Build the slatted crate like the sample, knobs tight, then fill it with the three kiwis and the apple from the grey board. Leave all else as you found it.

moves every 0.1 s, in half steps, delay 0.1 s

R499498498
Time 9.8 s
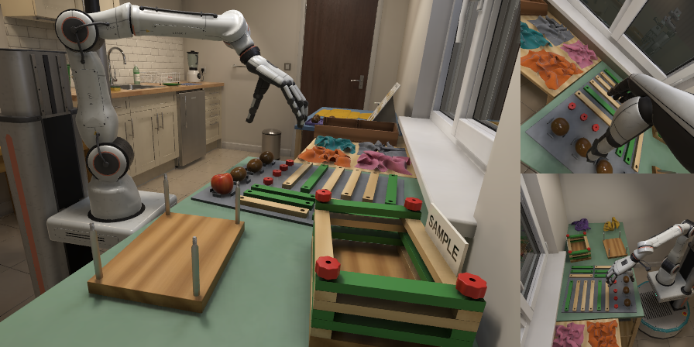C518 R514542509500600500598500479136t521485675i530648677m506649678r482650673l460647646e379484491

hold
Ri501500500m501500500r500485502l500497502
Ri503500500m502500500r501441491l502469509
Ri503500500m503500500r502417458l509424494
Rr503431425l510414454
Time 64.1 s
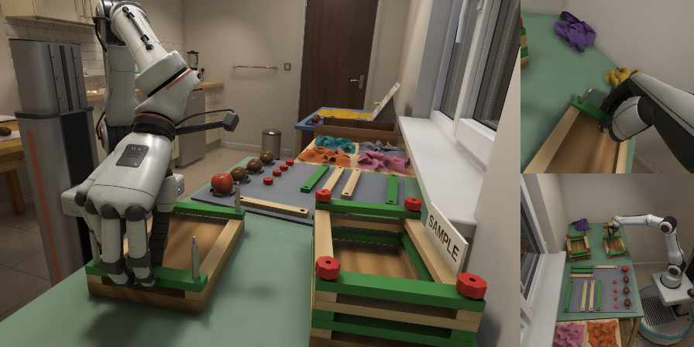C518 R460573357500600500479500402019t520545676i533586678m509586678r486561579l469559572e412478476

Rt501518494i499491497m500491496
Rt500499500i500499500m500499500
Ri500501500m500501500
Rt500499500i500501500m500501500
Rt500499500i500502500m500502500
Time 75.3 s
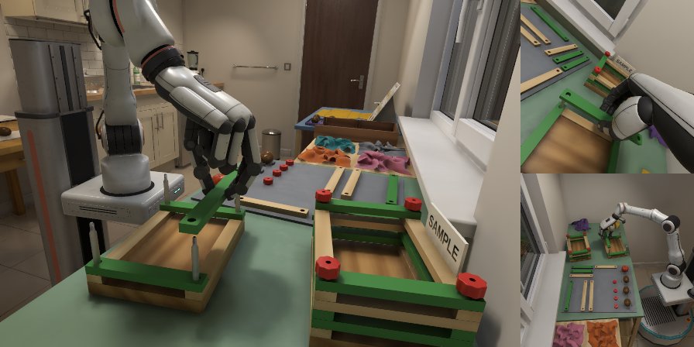C518 R485549382500600500598500479019t521545677i533586678m509586677r486561580l469559572e408477477

hold
hold
R501506504503498500500
R502514506
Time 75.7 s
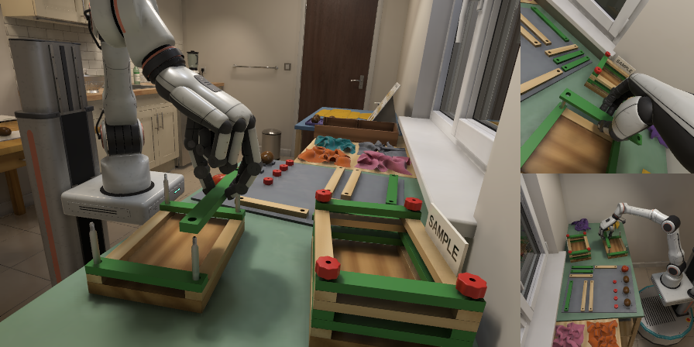C518 R485549383500600501598500479019t521545677i533586678m509586677r486561580l469559572e407477477

R501518504
R500518503502500499500
R498522501
R498524501
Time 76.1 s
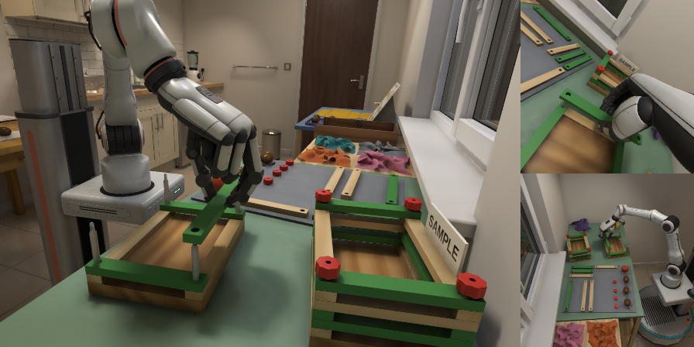C518 R485554383500600502598500480019t521545677i533586678m509586677r486561580l469559572e408477476

R498526501
R500532503
R500548503
R500552503
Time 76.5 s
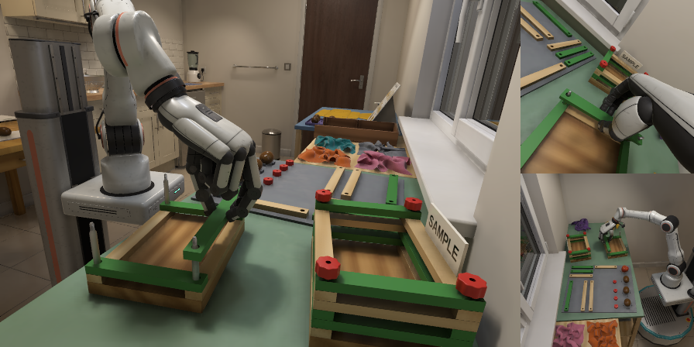C518 R485561383500600502598500480019t521545677i533586678m509586677r486561580l469559572e408478475

R500542503
R500526503
hold
hold
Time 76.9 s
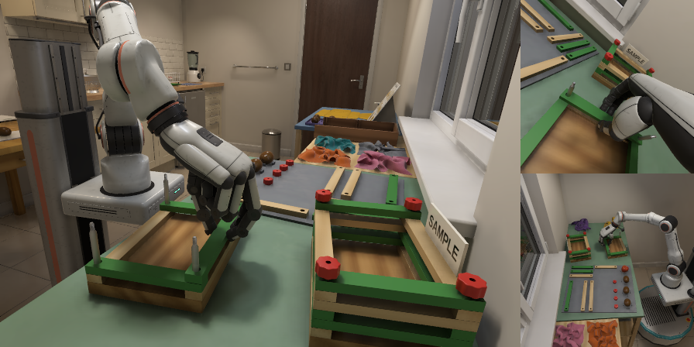C518 R485569383500600503598500480019t521545677i533586678m509586677r486561580l469559572e409479474

hold
R500500503t503529490i498486495m499487494
Rt501510498i500495499m500495499
Rt500499500i500501500m500501500
Rt500499500i500501500m500501500
R497500503t500499500i499502500m500502500
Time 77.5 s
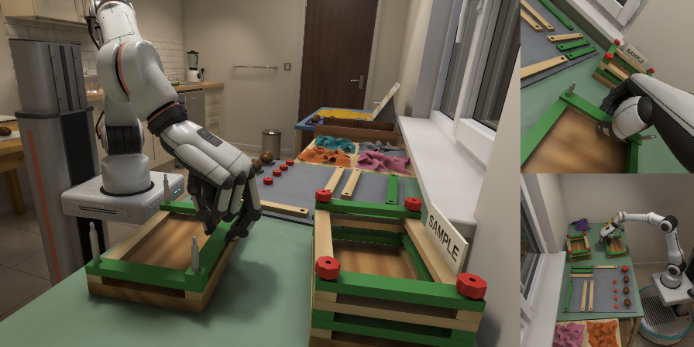C518 R485569383500600502598500480022t521544677i534587678m509587678r486561580l469559572e409479474

Rt500499500i500502500m500502500
R498498501t500495500i500506500m500506500r500499502l500499502
Rt501490500i500511500m500511500r500500505l500499504
Rt501486500i500515500m500515500r500498505l500498504
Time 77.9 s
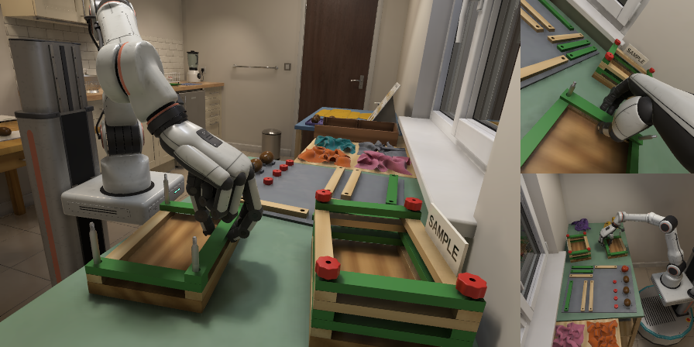C518 R485570383500600502598500480028t520541677i533590678m509590678r486561580l469559573e409479474

Rt501484500i500517500m500516500r500497509l501498508
Rt500485500i500515500m500515500l501498506
Rr500501505l500501504
Rr500500503l500500503
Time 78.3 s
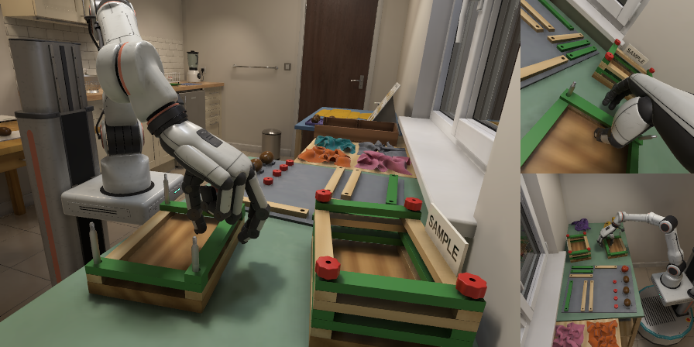C518 R485570383500600502598500480066t521523677i533610678m509610678r486557590l469556581e409479474

Rr500500503
Rr500499502l501499501
Rl501499501
R500494503
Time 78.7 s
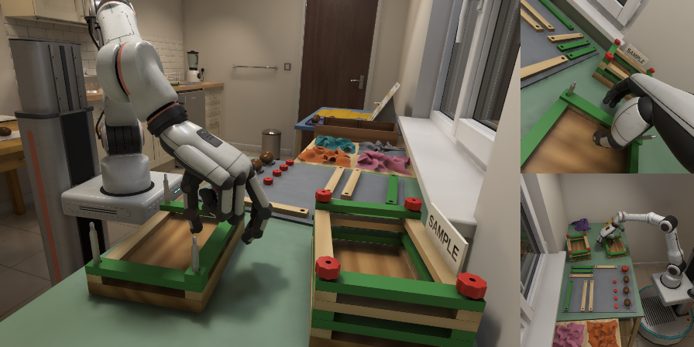C518 R485570383500600502598500480075t521518677i533614678m509615678r486558593l469556584e409479474

R504478507
R513458515
R533440532498502501500
R552432550497504500500
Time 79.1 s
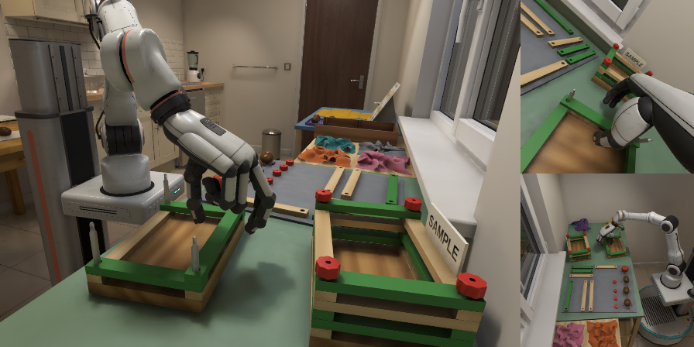C518 R487564385500600502598500479075t521518677i533614678m509615678r486557593l470555585e409478475

R566442564497504500500
R572458570497504500500
R578476575498504501500
R578488575500504500500
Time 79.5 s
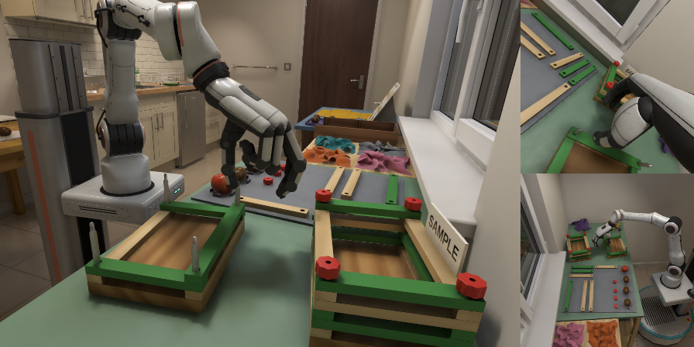C518 R502553399500600500597501476075t521518677i533614678m509615678r486557593l470555585e410475484

R581500575499504498500
R578504575499504498500
R581508578500504497500
R578512575500504497500
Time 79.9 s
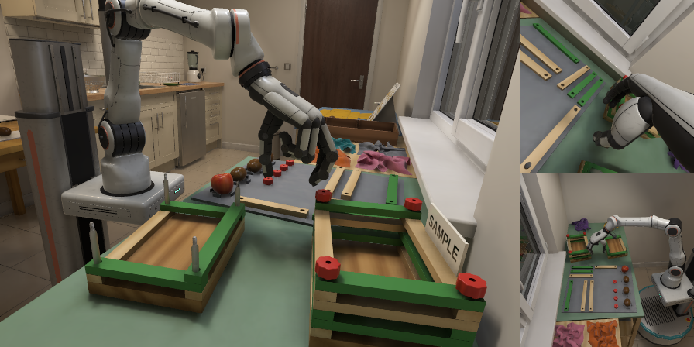C518 R520553415499600500596501473075t521518677i533614678m509615678r486557593l470555585e413474489

R577516573500504497500
R578518575500506497500
R578518575
R578516575499504498500
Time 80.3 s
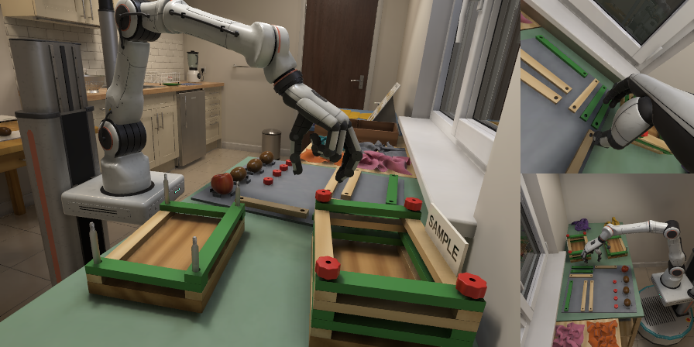C518 R538557431499600500595501469075t521518677i533614678m509615678r486557593l470555585e419475492

R577516573499506498500
R578516575500506497500
R578516575502504499500
R578518575502504499500
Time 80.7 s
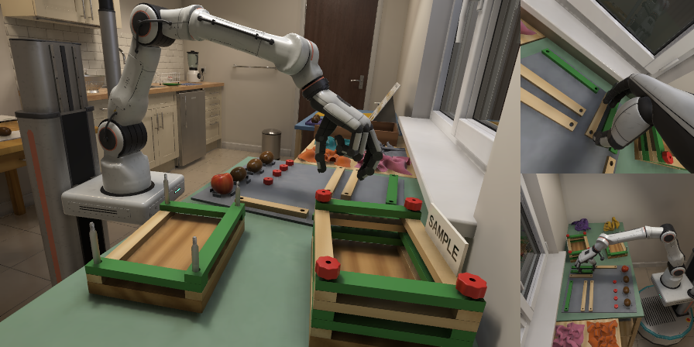C518 R556561448499600500594501465075t521518677i533614678m509615678r486557593l470555585e428478494

R579518572502504499500
R579516572500504500500
R577516573500504500500
R576518572502504499500
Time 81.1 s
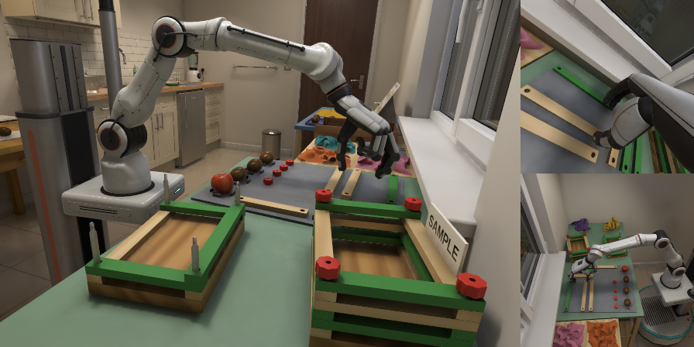C518 R573565464497600501592503462075t521518677i533614678m509615678r486557593l470555585e441485496

R568520563
R556522552500502500500
R534522534
R517520517
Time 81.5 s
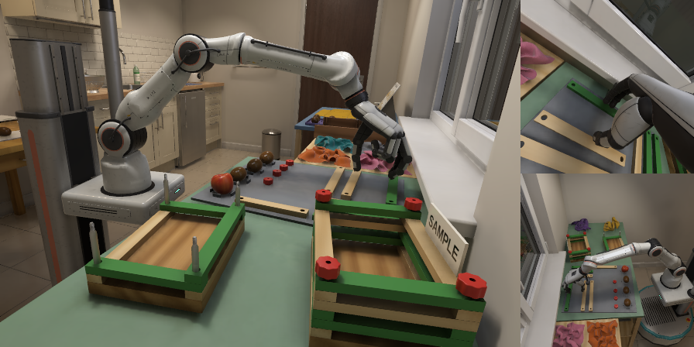C518 R587570477496600501591504460075t521518677i533614678m509615678r486557593l470555585e454495500

R505510503
R500502500500500497500
hold
hold
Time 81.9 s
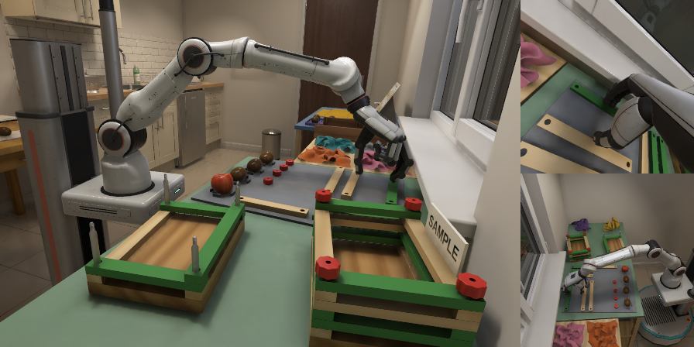C518 R589572478497600501591503460075t521518677i533614678m509615678r486557593l470555585e456497500

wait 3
R497496497
R496496495
hold
hold
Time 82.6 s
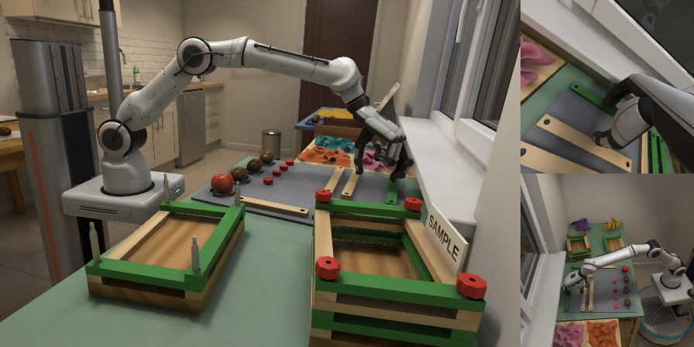C518 R589572477497600501591503460075t521518677i533614678m509615678r486557593l470555585e456497500

hold
R496510501
R494522502
R496522501
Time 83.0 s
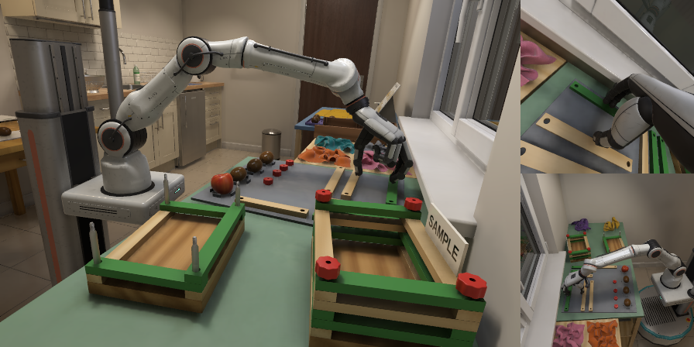C518 R588574478497600501592503460075t521518677i533614678m509615678r486557593l470555585e456496500

R497514500
hold
R491504502
R480504507i501500500m499500500
